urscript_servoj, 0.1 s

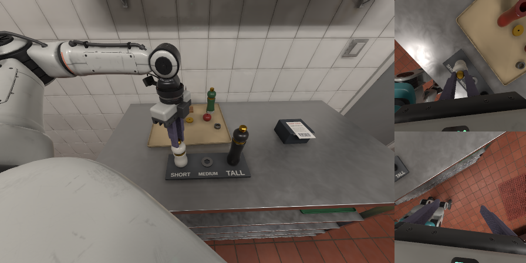R joints -21 126 41 98 -55 98 -150, 396 -351 324, 0 0 -100, 0 -100 0, 128. L joints 123 69 -114 125 103 -89 -28, 358 292 157, 0 0 -100, 99 15 0, 24. Torso joints 389. Base. Head 36 43. Camera 137 48 503, 59 43 -68, 59 -81 0
servoj([-0.3646, 2.1946, 0.7154, 1.7160, -0.9519, 1.7179, -2.6156]) # right
rq_move(0) # right
servoj([2.1414, 1.1958, -1.9940, 2.1754, 1.8027, -1.5491, -0.4857]) # left
rq_move(207) # left
set_torso([0.389])
set_base([0.000, 0.000, 0.0000])
set_head([0.6255, 0.7519])

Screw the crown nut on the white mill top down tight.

servoj([2.0968, 1.2003, -1.9435, 2.1737, 1.7946, -1.5672, -0.9526]) # left
rq_move(219) # left
set_base([0.000, 0.000, -0.0003])
